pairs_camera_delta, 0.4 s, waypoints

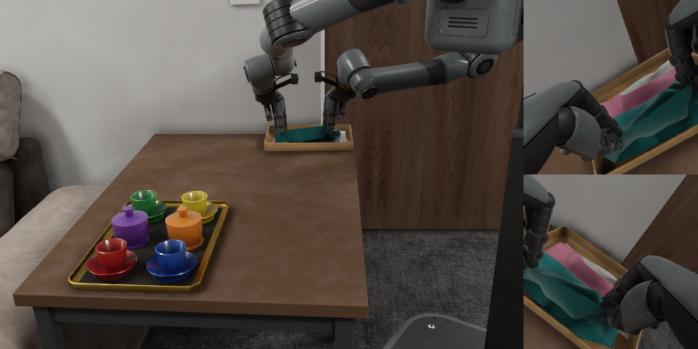R 193 -139 1675, -14 94 33, -4 -33 94, 0, tips 16 40 124, 24 52 125, 6 49 125, -14 43 57. L 58 -134 1679, 20 92 32, -9 34 -93, 0, tips 17 -38 124, 24 -50 125, 6 -48 125, -14 -43 56. Base. Camera 584, -4 -92 -38

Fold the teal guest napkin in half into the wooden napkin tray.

R: position x=+1 y=+1 z=-2 rotation rx=-0.1 ry=-0.1 rz=+0.0 thumb thumb_x=+3 thumb_y=+26 thumb_z=-11 index index_x=-1 index_y=-16 index_z=-7 middle middle_x=+0 middle_y=-12 middle_z=-7 ring ring_x=+0 ring_y=+0 ring_z=+0 | L: position x=+0 y=+2 z=-2 rotation rx=-0.7 ry=-0.3 rz=-0.2 thumb thumb_x=+4 thumb_y=-27 thumb_z=-12 index index_x=-1 index_y=+16 index_z=-7 middle middle_x=+0 middle_y=+12 middle_z=-7 ring ring_x=+0 ring_y=+1 ring_z=+1 | base forward=+0 left=+0 turn_left=+0.0
